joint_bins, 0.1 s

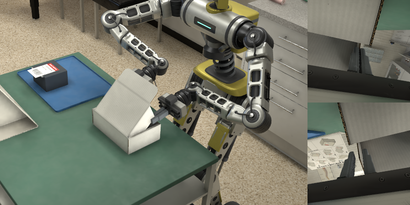R joints 76 31 -125 128 -17 -100 118, 435 -104 103, 97 2 -25, -2 100 1, 18. L joints 41 38 -88 125 -35 -87 91, 446 107 101, 98 1 -22, -1 100 0, 2. Torso joints 400. Base. Camera 1344 1138 1093, -55 -63 -56, -77 63 4

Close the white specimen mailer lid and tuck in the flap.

135 150 137 138 144 156 131 49 128 128 128 128 128 128 128 0 128 128 128 128
